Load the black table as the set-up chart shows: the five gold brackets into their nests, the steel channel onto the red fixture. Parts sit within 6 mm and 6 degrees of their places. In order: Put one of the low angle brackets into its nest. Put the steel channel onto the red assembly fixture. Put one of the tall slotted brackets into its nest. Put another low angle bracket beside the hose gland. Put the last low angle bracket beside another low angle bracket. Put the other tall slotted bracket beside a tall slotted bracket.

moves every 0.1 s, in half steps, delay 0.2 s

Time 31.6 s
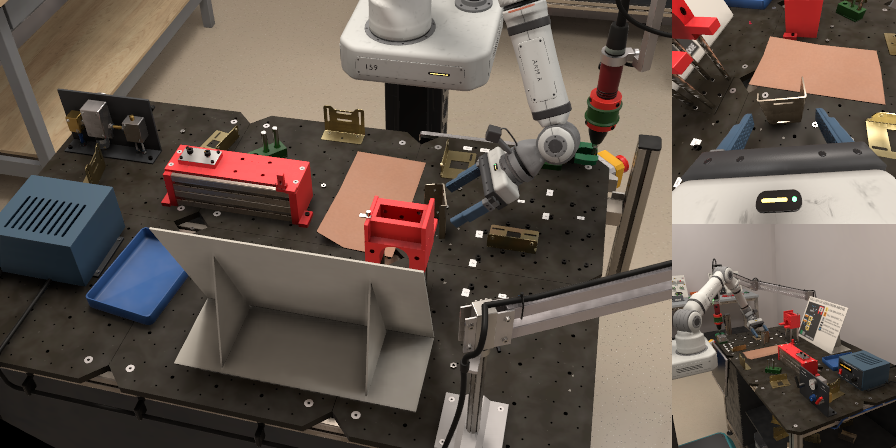C543 R538766546421562501501500600090e559660601

R477516502
R487510500
R492506501500500500460
R496502499500500500460
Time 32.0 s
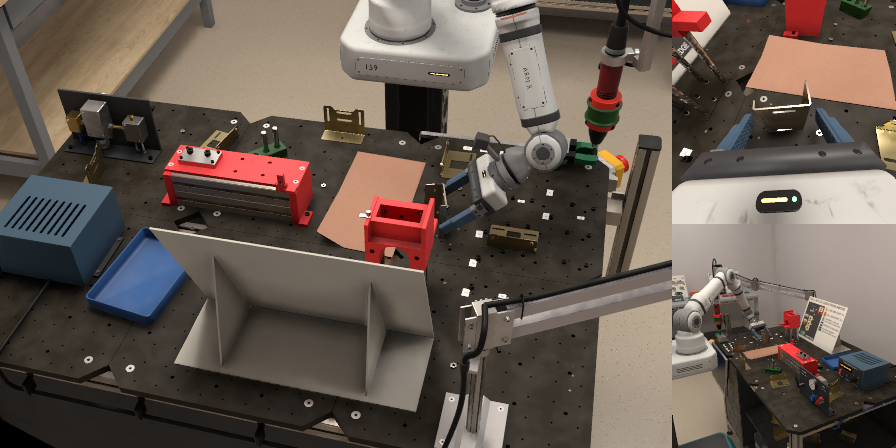C543 R533770546421562501501500600090e556662599

R498500501500500500460
R500500500500500500460
R500500500500500500460
R500500500500500500460
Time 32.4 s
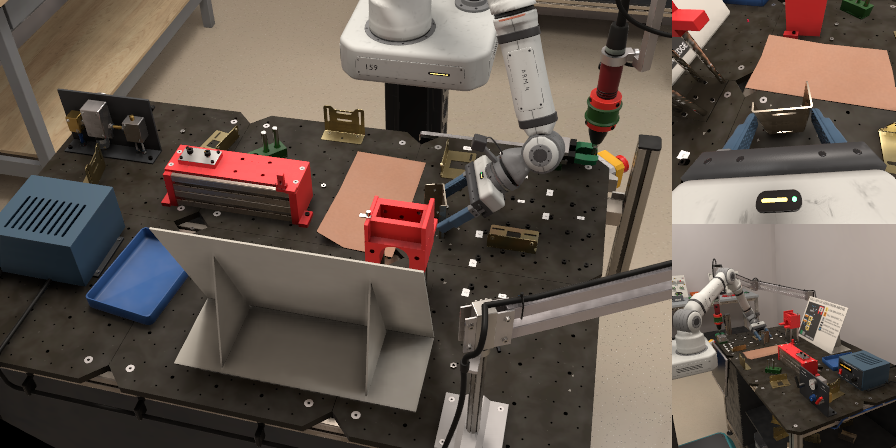C543 R532771546421562501501500600074e556662599

R500500500500500500490
R500500500500500500490
R500496500500500500490
R500478500
R500458500
R501454502
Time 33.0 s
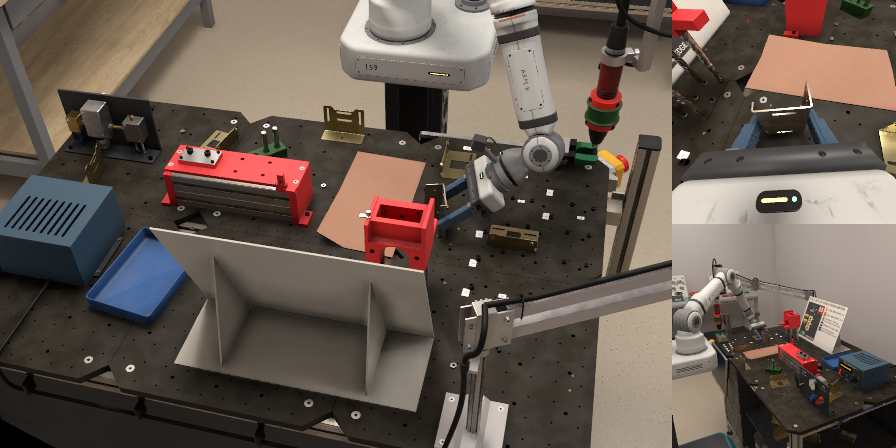C543 R532771546421562501501500600064e556662599

R501462502
R500474500
R500484500
R500492500
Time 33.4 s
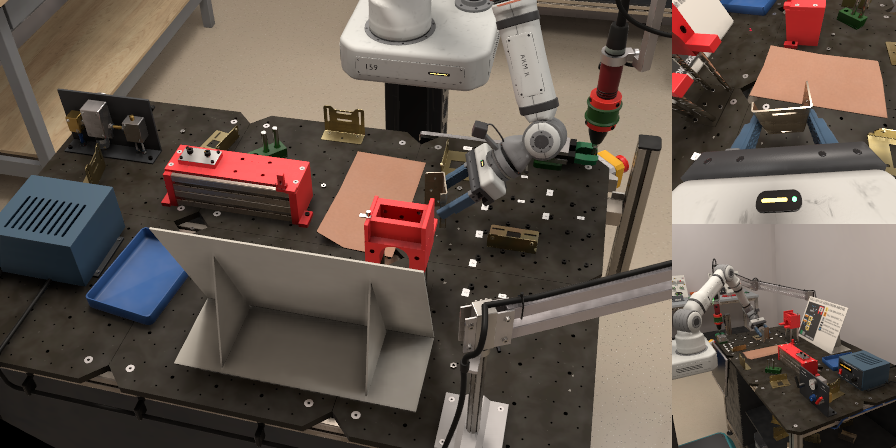C543 R532763546421562501501500600064e555657602

hold
hold
hold
R495472493497500492500
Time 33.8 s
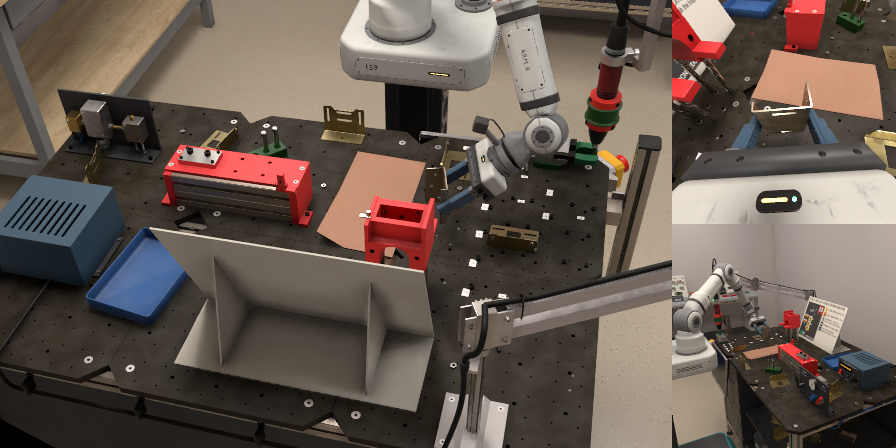C543 R532761546421562501501500600064e554655602

R490444484496502482500
R488424479492504460500
R489422476488504445500
R492420471487506435500
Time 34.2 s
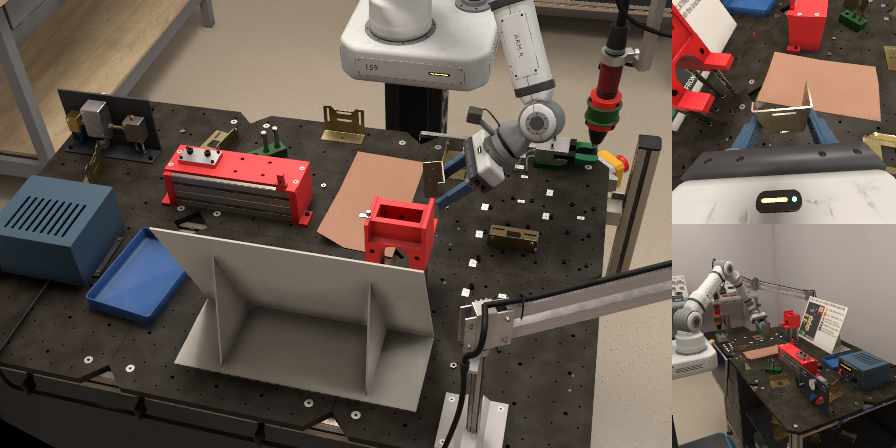C543 R531756545425566500502501600064e552650605

R493420469487508430500
R492418467486508428500
R489418464487508430500
R484422457489510429500
